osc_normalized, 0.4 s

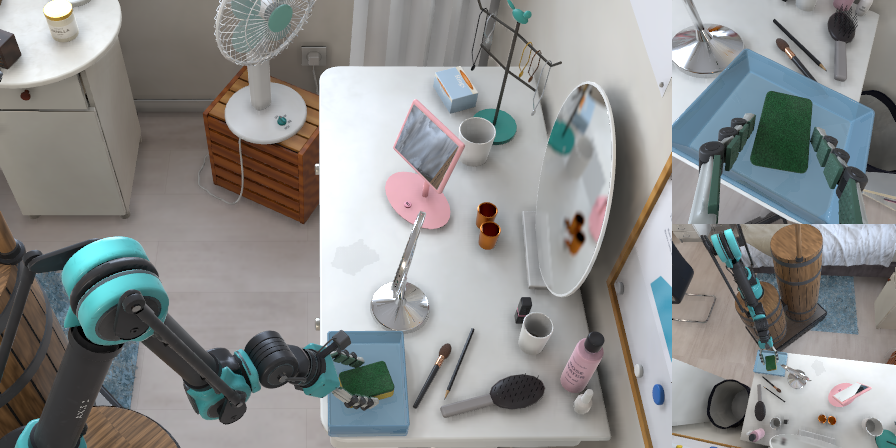R 414 500 36, 32 59 -74, 88 -48 0, 75. Camera 866 -72 1541, -40 43 -81, 72 70 2

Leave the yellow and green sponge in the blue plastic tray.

[-0.006, -0.006, 0.055, 0.000, 0.000, 0.000, -0.30]
